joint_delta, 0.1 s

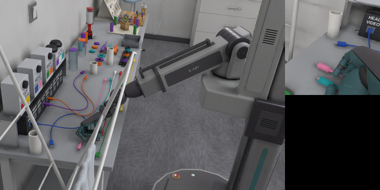R joints -31 63 61 41 -25 -10, 531 393 12, -16 47 -87, 94 34 1, 5, tips 17 31 104, 18 65 105, 7 37 87, -9 31 79, -18 32 70. Torso joints 701. Base. Camera 61 1417 874, 22 -85 -48, -95 -30 10

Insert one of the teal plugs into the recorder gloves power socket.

R494492505506508494501t500499500i500501500m500500500r500500499l500501500 B500500500
